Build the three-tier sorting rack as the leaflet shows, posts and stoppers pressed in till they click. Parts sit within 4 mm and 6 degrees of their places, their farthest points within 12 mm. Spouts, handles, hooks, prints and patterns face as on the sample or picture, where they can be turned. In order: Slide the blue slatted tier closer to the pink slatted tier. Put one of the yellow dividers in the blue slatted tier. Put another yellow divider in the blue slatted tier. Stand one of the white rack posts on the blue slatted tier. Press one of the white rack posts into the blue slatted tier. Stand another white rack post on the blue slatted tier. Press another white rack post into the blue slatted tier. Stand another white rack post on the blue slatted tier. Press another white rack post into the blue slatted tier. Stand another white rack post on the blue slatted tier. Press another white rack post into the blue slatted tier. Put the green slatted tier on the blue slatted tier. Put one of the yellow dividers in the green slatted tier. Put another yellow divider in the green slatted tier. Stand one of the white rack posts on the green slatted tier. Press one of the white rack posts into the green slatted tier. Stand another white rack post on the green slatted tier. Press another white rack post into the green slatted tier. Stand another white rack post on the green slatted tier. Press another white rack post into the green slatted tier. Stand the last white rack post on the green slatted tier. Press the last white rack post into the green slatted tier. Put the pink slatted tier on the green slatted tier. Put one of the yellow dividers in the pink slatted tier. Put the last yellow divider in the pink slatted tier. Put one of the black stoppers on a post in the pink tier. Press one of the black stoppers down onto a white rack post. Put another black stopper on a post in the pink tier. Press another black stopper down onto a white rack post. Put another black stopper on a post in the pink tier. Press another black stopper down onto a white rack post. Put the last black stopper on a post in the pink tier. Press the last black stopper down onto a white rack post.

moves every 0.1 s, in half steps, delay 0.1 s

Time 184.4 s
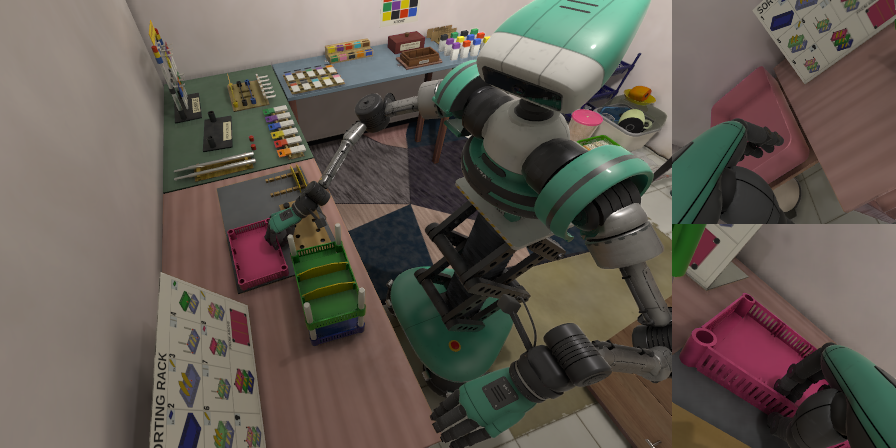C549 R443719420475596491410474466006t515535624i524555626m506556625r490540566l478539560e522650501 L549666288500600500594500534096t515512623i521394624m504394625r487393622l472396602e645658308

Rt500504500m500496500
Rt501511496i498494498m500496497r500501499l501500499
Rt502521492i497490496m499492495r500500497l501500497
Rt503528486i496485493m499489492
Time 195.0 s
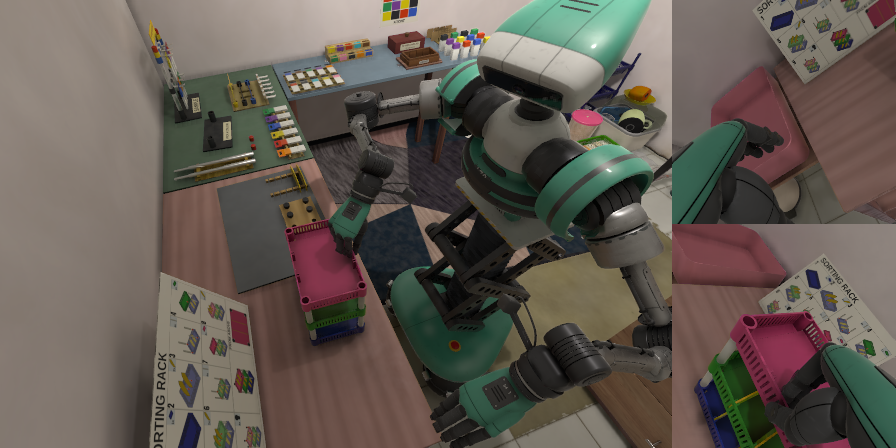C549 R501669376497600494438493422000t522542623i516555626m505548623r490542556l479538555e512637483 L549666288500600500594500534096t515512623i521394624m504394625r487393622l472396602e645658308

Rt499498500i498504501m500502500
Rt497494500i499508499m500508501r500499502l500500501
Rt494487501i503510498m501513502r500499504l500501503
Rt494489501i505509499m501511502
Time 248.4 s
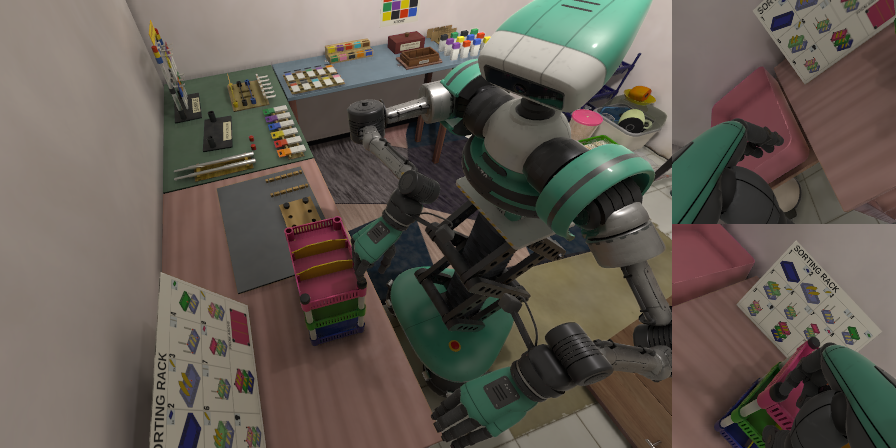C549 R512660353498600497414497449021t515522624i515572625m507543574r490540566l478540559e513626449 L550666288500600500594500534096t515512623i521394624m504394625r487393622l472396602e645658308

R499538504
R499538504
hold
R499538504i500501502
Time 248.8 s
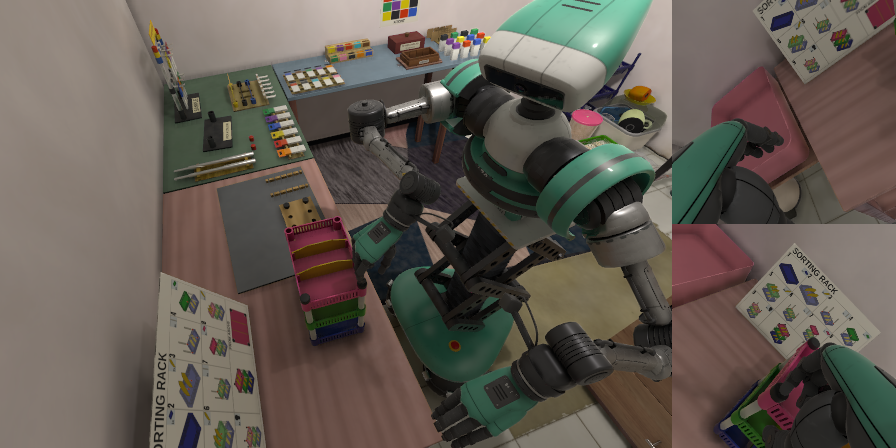C549 R512660353496600496414495449021t515522624i515572624m507543574r490540566l479539559e513626450 L550666288500600500594500534096t515512623i521394624m504394625r487393622l472396602e645658308

hold
hold
R503528505t500496500i500506501
R506520506t500495500i500508501
R503508503i500507501
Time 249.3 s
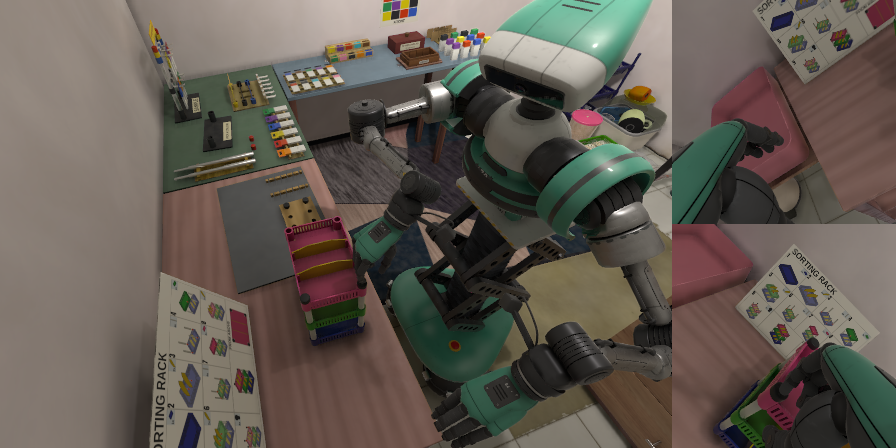C549 R513660354497600496414495449024t515520624i515575625m507543574r490540566l479539559e513626450 L550666288500600500594500534096t515512623i521394624m504394625r487393622l472396602e645658308

R499498502i500505501
R497486501
R494476504
R482470530503502499500i500499499e492482525
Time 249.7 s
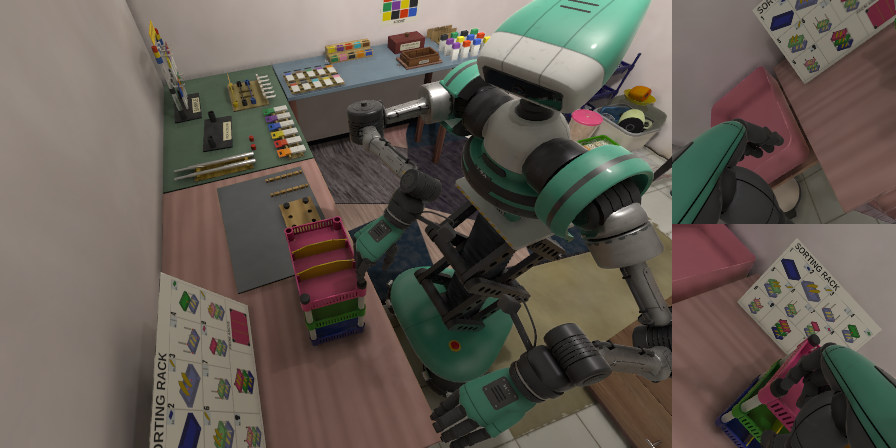C549 R513659354499600499414498449030t515517624i515580626m507543574r490540566l479539559e513626450 L549666288500600500594500534096t515512623i521394624m504394625r487393622l472396602e645658308

R466474558i500497499e485486556
R451484583501502498500e483496583
R443494595501502498500e486504597
R440500598500504500500e491508601
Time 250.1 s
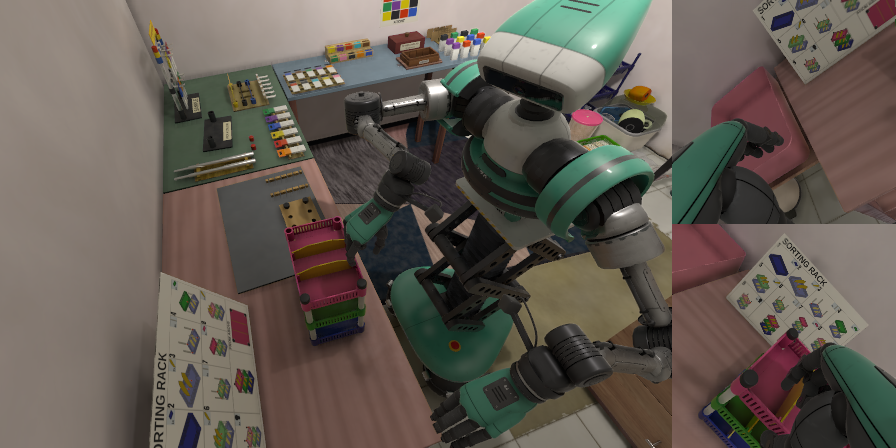C549 R507654364499600500413499450029t515517624i515578625m507543574r490540566l479539559e511623459 L549666287500600500594500534096t515512623i521394624m504394625r487393622l472396602e645658308

R440500596500504500500e500508601
R442500597e507508599
R442498598500504500500e514504597
R442502598e520504591
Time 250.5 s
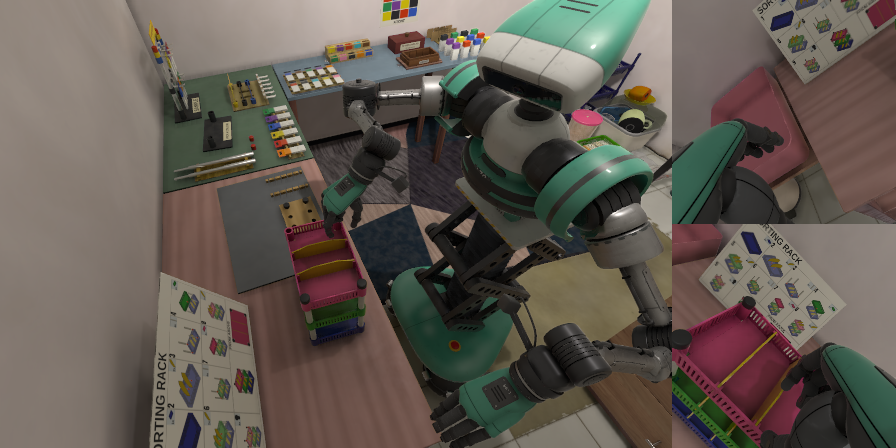C549 R495654384500600499412499452029t515517624i515578625m507543574r490540566l479539559e510625480 L549666288500600500594500534096t515512623i521394624m504394625r487393622l472396602e645658308

R440502596502504501500e525504589
R441510594e529506582
R443526593500504500500e535510579
R447544588e537512572
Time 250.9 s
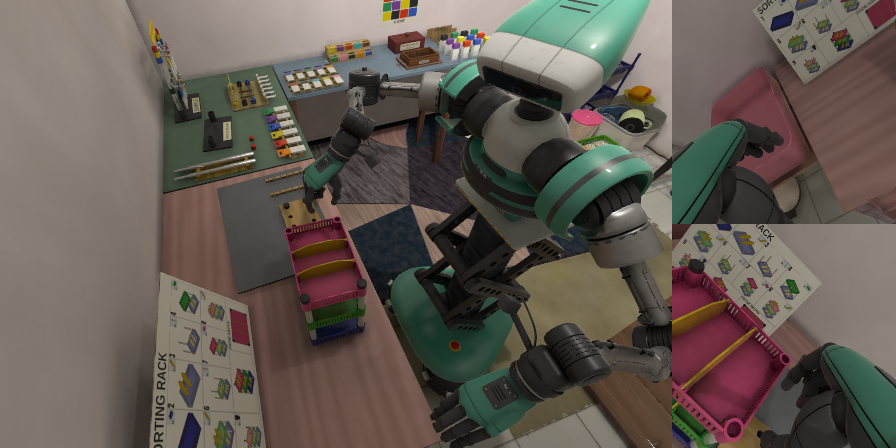C549 R483655404499600500411499454029t515517624i515578625m507543574r490540566l479539559e515626499 L549666288500600500594500534096t515512623i521394624m504394625r487393622l472396602e645658308

R449560582500504500500
R453568577
R454572575
R454572573502502501500
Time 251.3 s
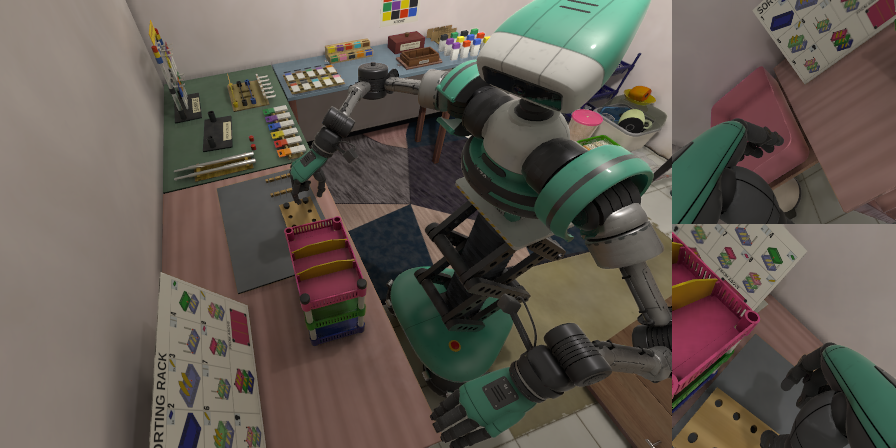C549 R472666421500600499410500456029t515517624i515578625m507543574r490540566l479539559e523629513 L549666288500600500594500534096t515512623i521394624m504394625r487393622l472396602e645658308

R454574575
R456572576500504500500
R456572576
R454572575
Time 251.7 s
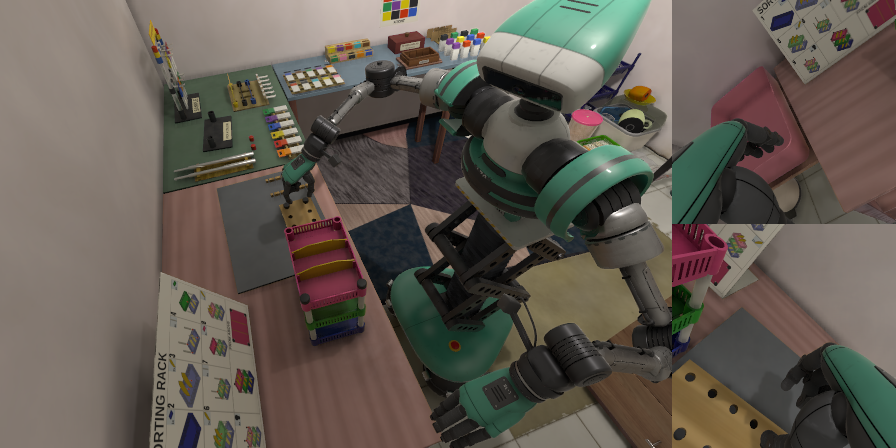C549 R463681437500600500409500458029t515517624i515578625m507543574r490540566l479539559e530632521 L549666288500600500594500534096t515512623i521394624m504394625r487393622l472396602e645658308

R454572575500502500500
R456572576500504500500
R457572572e505504504
R459568566
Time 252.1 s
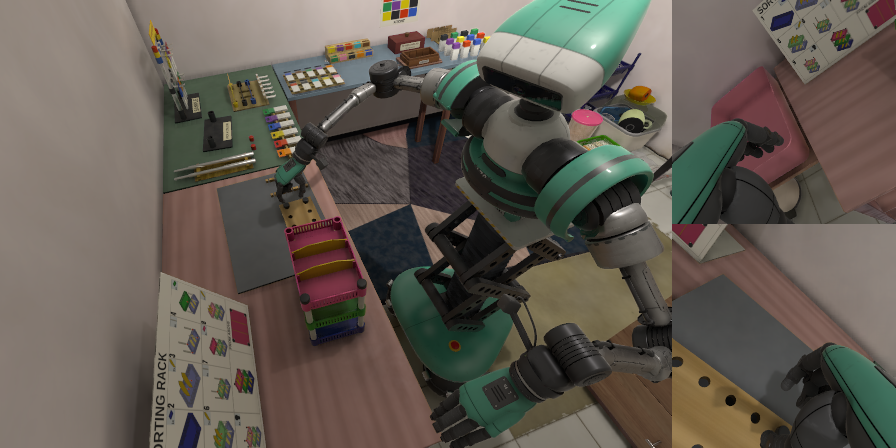C549 R453696452500600500409500459029t515517624i515578625m507543574r490540566l479539559e533634524 L549666288500600500594500534096t515512623i521394624m504394625r487393622l472396602e645658308

R464560557501502503500
R480550535
R491536514
R499518504
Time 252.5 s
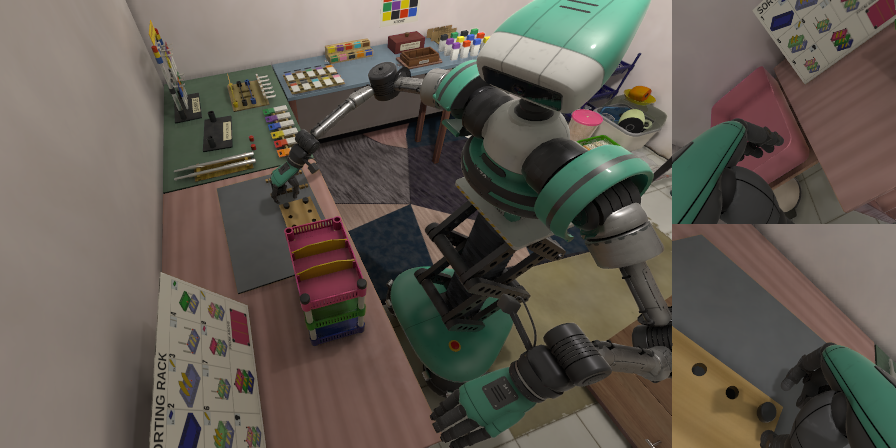C549 R446709464500600500408500461029t515517624i515578625m507543574r490540566l479539559e533636523 L549666288500600500594500534096t515512623i521394624m504394625r487393622l472396602e645658308

hold
hold
hold
R499506497t500502500i500498500
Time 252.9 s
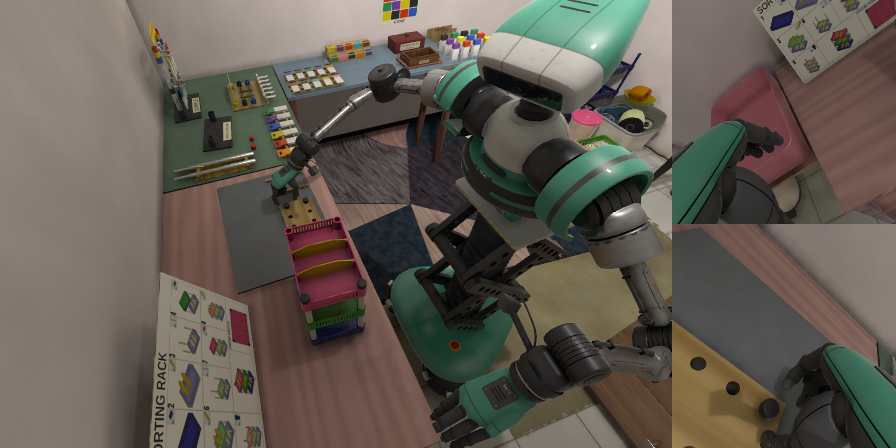C549 R446711464500600500408500461029t515517624i515578625m507543574r490540566l479539559e533637523 L549666288500600500594500534096t515512623i521394624m504394625r487393622l472396602e645658308

R497514495t500504500i500495500
R497520495t500504500
R499522497500502500500t500504500i500495500
R499518497t500503500i500496500
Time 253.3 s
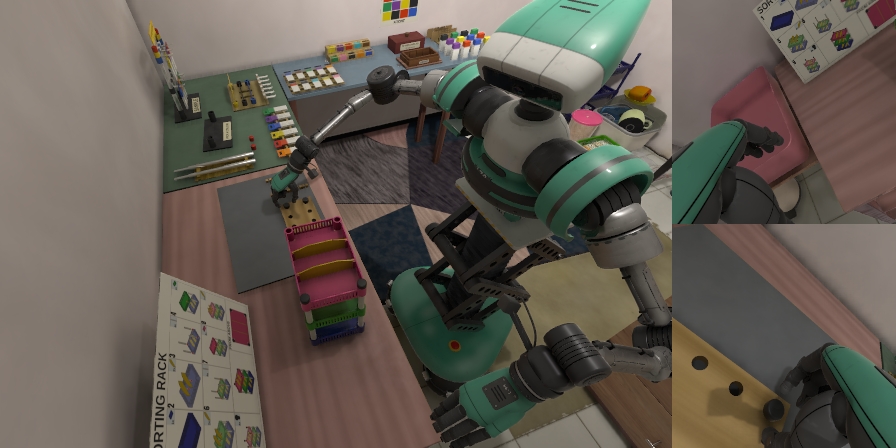C549 R446714463500600500408500461023t515520624i515573625m507543574r490540566l479539559e532638522 L549666288500600500594500534096t515512623i521394624m504394625r487393622l472396602e645658308

R500512500t500503500i500496500
R500506500t500503500i500495500
R500504500t500504500
Ri500495500
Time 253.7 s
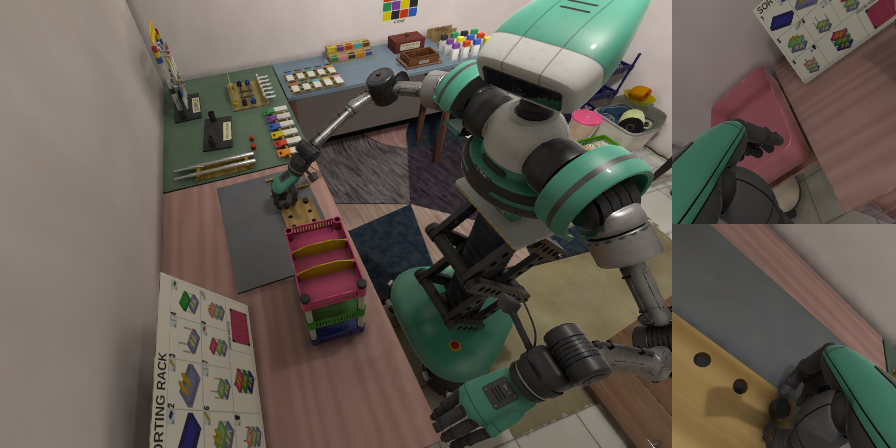C549 R445717463500600500408500461016t515524624i515567625m507543574r490540566l479539559e532639521 L549666288500600500594500534096t515512623i521394624m504394625r487393622l472396602e645658308

Rt500504500i500495500
Rt499504500i500495500
Rt499504500i500495500
Rt500504500i500499500
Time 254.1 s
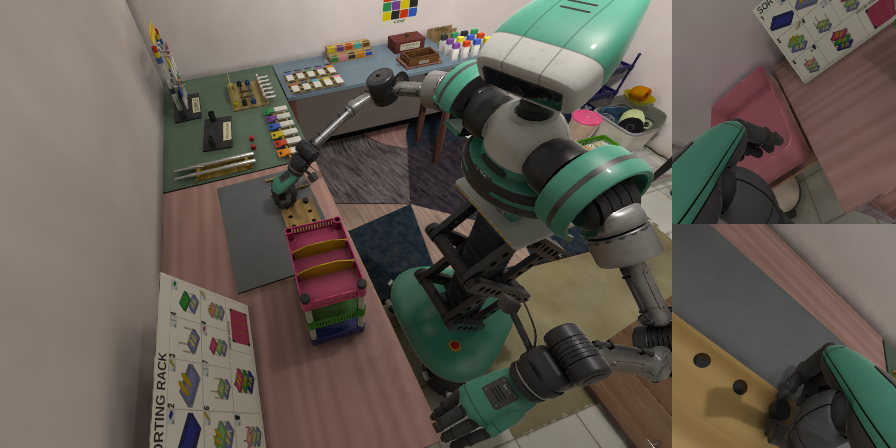C549 R445717463500600500408500461010t515528624i515564626m507543574r490540566l479539559e532639521 L549666288500600500594500534096t515512623i521394624m504394625r487393622l472396602e645658308

Rt500501500i500497499
Rt501505499i501492498m500500499r500500499l500501499
Rt501509497i502488496m500500497r500500497l501500497
Ri502489497l501500497
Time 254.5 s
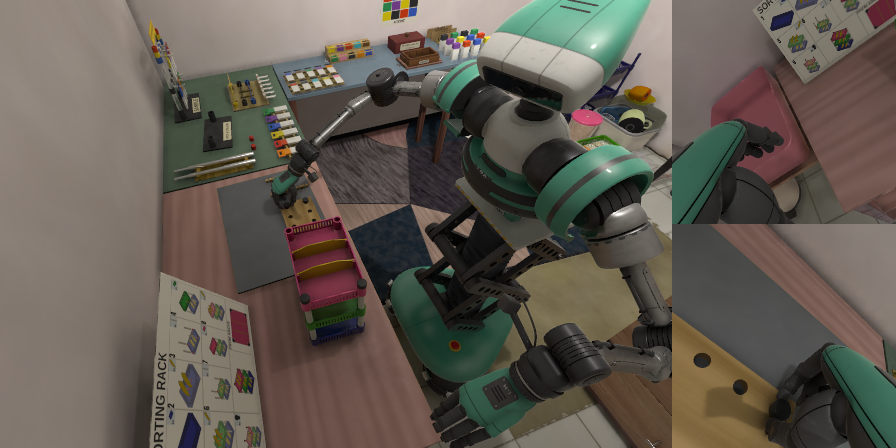C549 R445717463500600500408500461009t515529624i515562626m507543573r490540565l479539559e532639521 L549666288500600500594500534096t515512623i521394624m504394625r487393622l472396602e645658308

Rt501510498i502489497m500500497r500500497l501500497
Rt501510498m500500497r500500497
Rm500500497l500500498
Rm500500497r500500497l500500498
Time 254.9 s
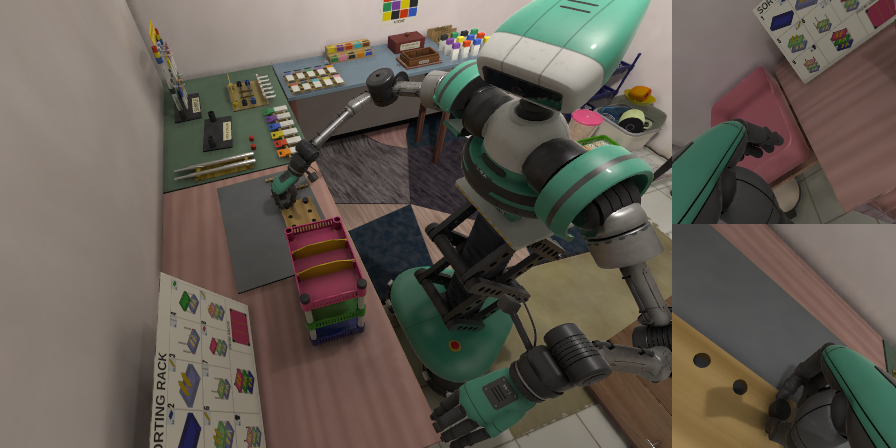C549 R445717463500600500408500461008t515530624i516562626m507543569r490540561l479539555e532639521 L549666288500600500594500534096t515512623i521394624m504394625r487393622l472396602e645658308

hold
Rm500500497r500501497l500501498
hold
R502490501m500500497r500501498l500501498
R501474498
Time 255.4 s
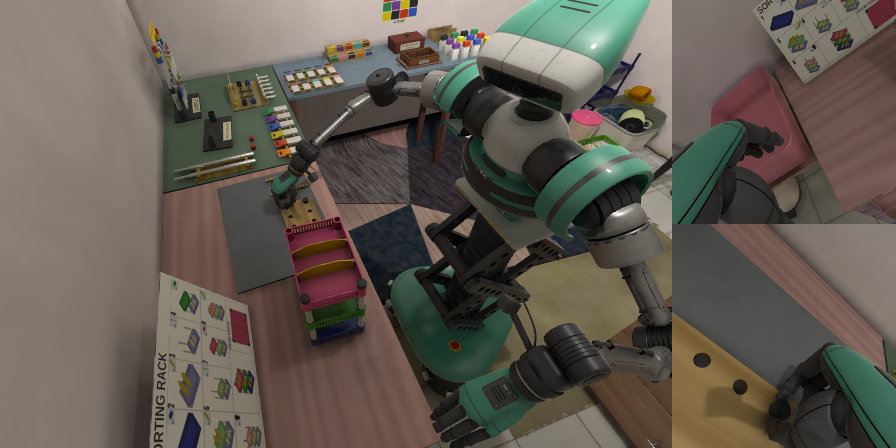C549 R445717463500600500408500461008t515530624i516562626m507543565r490541558l479540552e532639521 L549666288500600500594500534096t515512623i521394624m504394625r487393622l472396602e645658308

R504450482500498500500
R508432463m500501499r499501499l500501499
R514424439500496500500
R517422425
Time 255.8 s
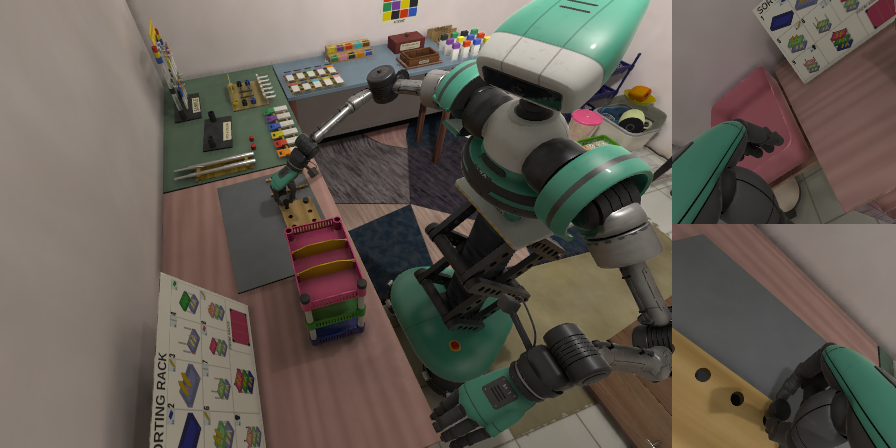C549 R447706458500600500408500460008t515530624i516562626m507544563r490542556l478541551e531636521 L549666288500600500594500534096t515512623i521394624m504394625r487393622l472396602e645658308

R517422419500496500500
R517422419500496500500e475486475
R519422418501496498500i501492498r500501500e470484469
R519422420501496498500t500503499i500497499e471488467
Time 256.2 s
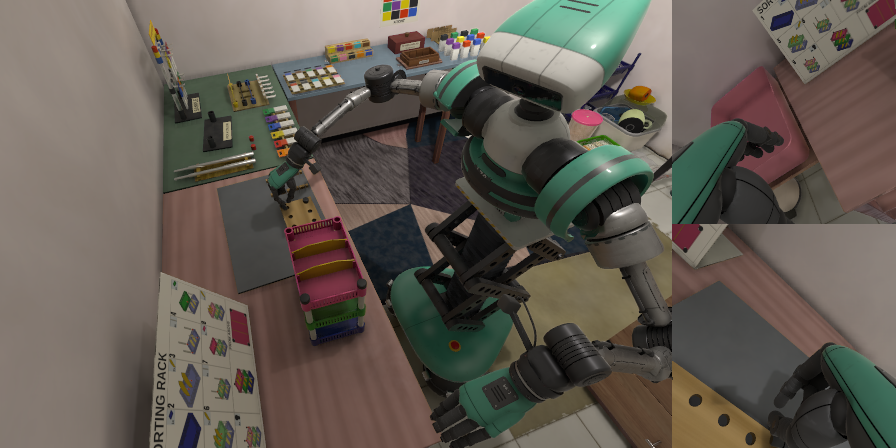C549 R450692444499600500409499458000t516538623i517553623m507544563r490542556l478542551e528635518 L549666288500600500594500534096t515512623i521394624m504394625r487393622l472396602e645658308

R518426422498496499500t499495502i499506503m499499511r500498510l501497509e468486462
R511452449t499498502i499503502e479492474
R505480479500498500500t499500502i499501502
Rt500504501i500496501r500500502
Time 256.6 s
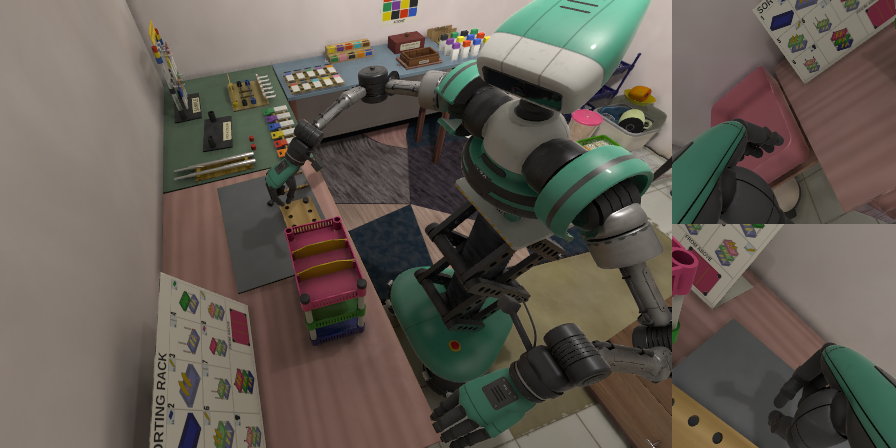C549 R453678429500600500410500456000t515536624i516556625m506543572r490540564l479539558e523632512 L549666287500600500594500534096t515512623i521394624m504394625r487393622l472396602e645658308

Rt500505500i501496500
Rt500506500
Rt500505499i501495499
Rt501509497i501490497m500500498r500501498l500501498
